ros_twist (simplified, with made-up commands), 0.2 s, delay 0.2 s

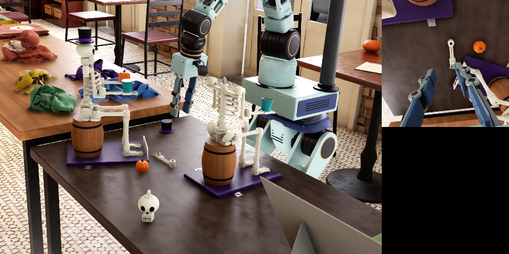R 447 5 196, 2 -18 -98, 99 15 -1, 40. Base. Camera 1372 1299 741, -56 -75 -36, -81 58 4

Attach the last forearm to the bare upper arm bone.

twist: {linear: {x: 0.039, y: 0.019, z: -0.200}, angular: {x: 0.00, y: 0.00, z: 0.00}}
gripper: {position: 0.040}
cmd_vel: {linear: {x: 0.000, y: 0.000}, angular: {z: 0.00}}
